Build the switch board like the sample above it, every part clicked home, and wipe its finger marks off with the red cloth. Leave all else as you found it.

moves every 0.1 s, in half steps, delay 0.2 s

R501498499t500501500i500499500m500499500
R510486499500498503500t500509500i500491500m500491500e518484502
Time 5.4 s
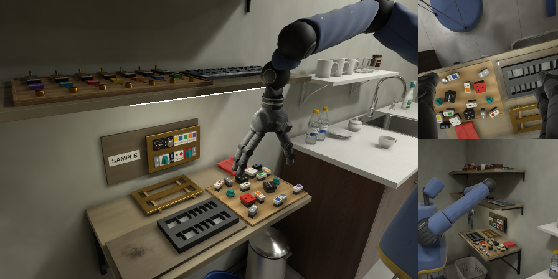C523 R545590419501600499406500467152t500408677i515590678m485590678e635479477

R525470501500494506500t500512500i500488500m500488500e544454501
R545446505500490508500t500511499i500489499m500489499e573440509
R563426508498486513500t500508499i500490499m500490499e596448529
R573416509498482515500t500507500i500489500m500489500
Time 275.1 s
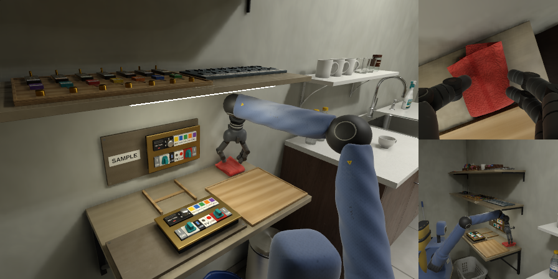C523 R531637525496598517598501520064t500457676i515543677m485544678e603564419

R507478450
R509486435
R510492427
R510494423
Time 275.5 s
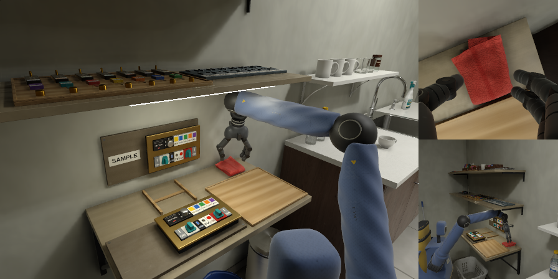C523 R532633518496598517598500520079t500449676i515550678m485550678e608561413

R512494423
R512496425
R510496427
R509496433
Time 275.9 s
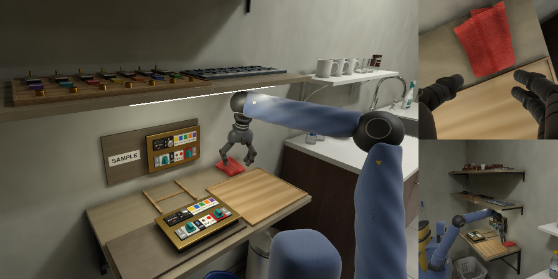C523 R535632502496598518598500520079t500449676i515550678m485550678e621558406

R508494443
R504496458
R502496474
R500498488
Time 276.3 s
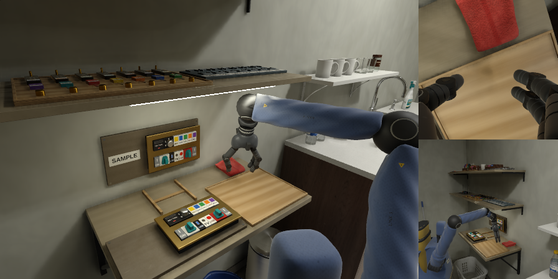C523 R537632489496598518598500520079t500449676i515550678m485550678e628556401

hold
hold
hold
hold
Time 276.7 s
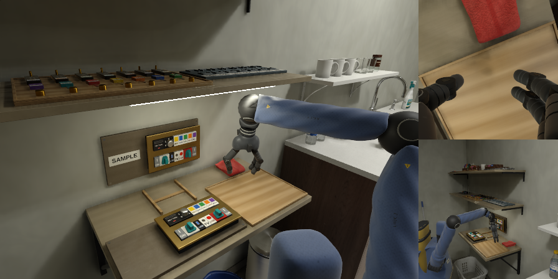C523 R538632487496598517598500520079t500449676i515550678m485550678e629556401

hold
R498496498
hold
hold
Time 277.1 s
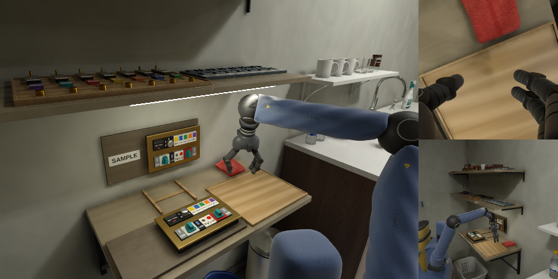C523 R538632487496598517598500520079t500449676i515550678m485550678e629556401

hold
hold
hold
hold
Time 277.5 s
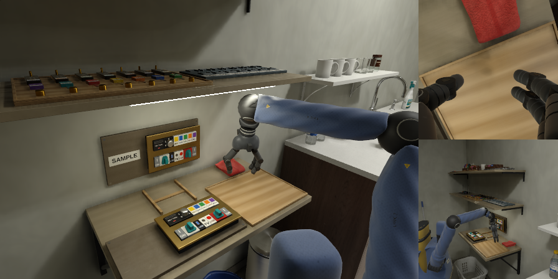C523 R538632487496598517598500520079t500449676i515550678m485550678e629556401

done
